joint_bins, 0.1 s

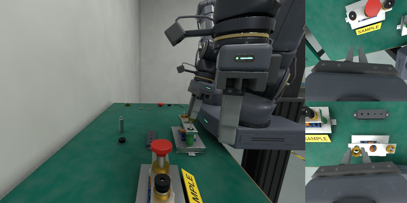R joints -64 50 5 99 -33 48 85, 279 185 147, 24 2 -97, 9 -100 0, 30. L joints 50 4 10 103 -18 61 -54, 302 486 217, 0 0 -100, -35 -94 0, 15. Torso joints 508. Base. Camera 413 696 314, 2 -97 -23, -100 -2 1

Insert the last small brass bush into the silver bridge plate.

128 129 127 128 128 126 129 0 128 128 128 128 128 128 128 34 128 128 128 128
